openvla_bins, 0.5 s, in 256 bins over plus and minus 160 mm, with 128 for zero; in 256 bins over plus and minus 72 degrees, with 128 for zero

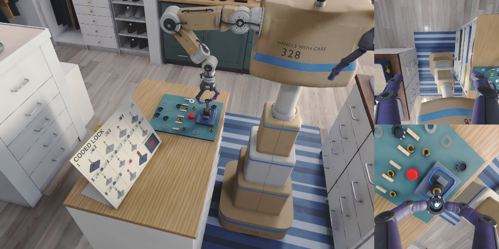R 110 -122 1445, 1 71 70, 93 -26 26, 29, tips 0 -25 130, 0 22 130. L 493 -130 760, 0 72 70, -98 -15 16, 126, tips 0 75 146, 0 -74 147. Base. Camera 1062, -1 -71 -70

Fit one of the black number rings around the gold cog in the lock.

129 155 156 128 128 128 29 128 128 128 128 128 128 128 128 128 128 128 128 255 128 128 128 128 128 128 128 128 128
